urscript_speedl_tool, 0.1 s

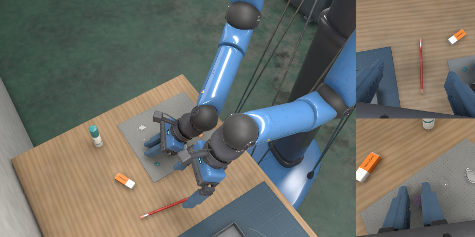R -94 990 528, -71 70 -5, -8 0 100, 21. L 10 841 349, -51 85 -17, -21 7 97, 94. Camera 1019, -1 84 54, 100 1 0

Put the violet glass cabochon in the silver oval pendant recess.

speedl(in_tool([-0.018, 0.002, 0.018, 0.00, 0.00, 0.00]), a=5) # right
rq_move(197) # right
speedl(in_tool([0.000, 0.000, 0.000, 0.00, 0.00, 0.00]), a=5) # left
rq_move(0) # left
